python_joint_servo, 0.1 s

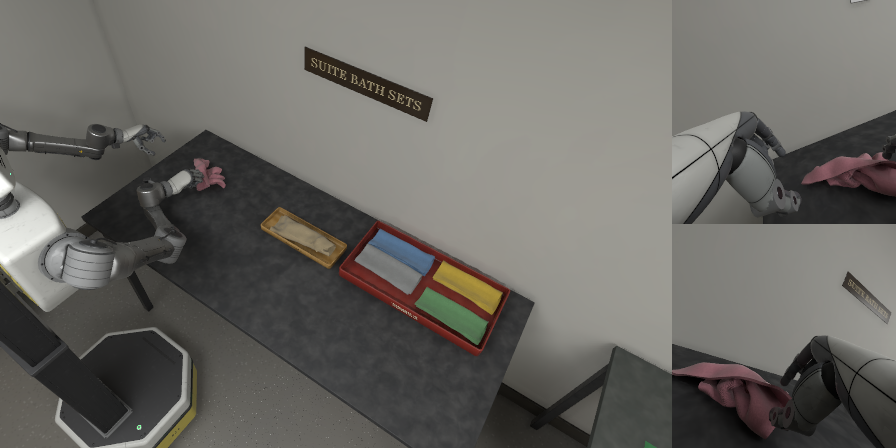R joints 48 -5 -75 52 -35 -78 121, 714 132 66, 68 -1 -73, 69 -35 64, 20, tips 14 25 134, 17 76 136, 7 47 80, -11 43 71. L joints 33 70 -60 95 -20 -11 119, 700 332 160, 40 -39 -83, -90 1 -43, 35, tips 13 -16 134, 16 -86 135, 7 -47 80, -11 -43 71. Torso joints 782. Base. Camera -105 -1062 1433, 55 33 -77, 57 -82 6
right.servo_j([0.830, -0.086, -1.317, 0.905, -0.614, -1.364, 2.111])
right.gripper.move(0.020)
right.move_thumb(0.014, 0.025, 0.134)
right.move_index(0.017, 0.076, 0.136)
right.move_middle(0.007, 0.047, 0.080)
right.move_ring(-0.011, 0.043, 0.071)
left.servo_j([0.581, 1.228, -1.040, 1.665, -0.344, -0.197, 2.072])
left.gripper.move(0.035)
left.move_thumb(0.013, -0.016, 0.134)
left.move_index(0.016, -0.086, 0.135)
left.move_middle(0.007, -0.047, 0.080)
left.move_ring(-0.011, -0.043, 0.071)
torso.move(0.782)
base.move(0.000, 0.000, 0.000)

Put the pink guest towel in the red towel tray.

right.servo_j([0.851, -0.074, -1.348, 0.897, -0.577, -1.360, 2.132])
right.gripper.move(0.019)
right.move_thumb(0.015, 0.026, 0.134)
right.move_index(0.016, 0.076, 0.136)
left.servo_j([0.583, 1.248, -1.045, 1.684, -0.321, -0.197, 2.090])
left.gripper.move(0.034)
left.move_middle(0.007, -0.047, 0.081)
left.move_ring(-0.011, -0.044, 0.072)
torso.move(0.780)
